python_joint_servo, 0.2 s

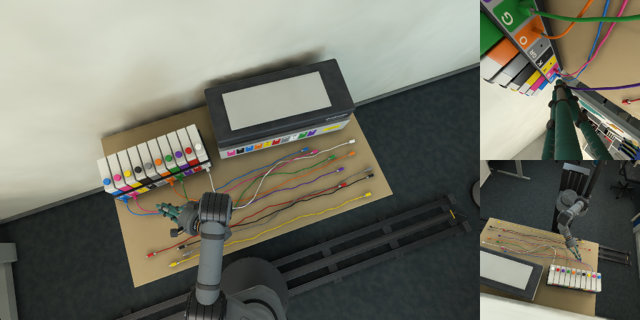R joints -45 69 66 137 -40 -86 92, 545 222 115, 59 68 -43, -29 -33 -90, 15. Torso joints 811. Base. Camera 316 -45 1303, 26 -8 -96, -32 -95 -1
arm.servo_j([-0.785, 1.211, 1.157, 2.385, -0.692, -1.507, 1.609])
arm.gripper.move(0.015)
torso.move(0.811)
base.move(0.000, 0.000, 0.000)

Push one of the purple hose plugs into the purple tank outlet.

arm.servo_j([-0.839, 1.352, 1.168, 2.417, -0.607, -1.561, 1.599])
arm.gripper.move(0.000)
torso.move(0.806)
